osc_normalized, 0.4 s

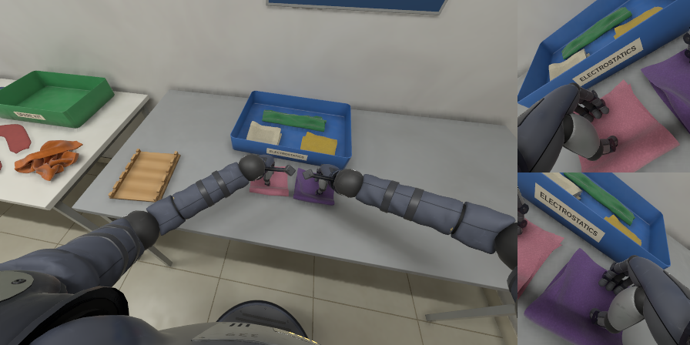R 580 -124 17, 5 12 -99, 100 -1 5, 38, tips 15 21 124, 21 74 125, 4 75 125, -12 75 122, -28 77 109. L 586 55 17, 5 -12 -99, -100 1 -5, 38, tips 15 -21 124, 21 -74 126, 4 -75 125, -13 -75 122, -28 -77 109. Base. Head 10 52. Camera 123 13 640, 61 11 -79, 17 -98 0

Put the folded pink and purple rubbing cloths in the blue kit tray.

[-0.099, 0.002, -0.005, 0.000, 0.000, 0.000, 0.13, -0.005, -0.014, -0.002, 0.000, 0.000, 0.000, 0.000, 0.000, 0.000, 0.000, 0.000, 0.000, 0.000, 0.000, 0.000, -0.100, 0.032, -0.006, 0.000, 0.000, 0.000, 0.14, -0.003, 0.007, 0.003, 0.000, 0.000, 0.000, 0.000, 0.000, 0.000, 0.000, 0.000, 0.000, 0.000, 0.000, 0.000, 0.000, 0.000, 0.000, 0.000, 0.000]
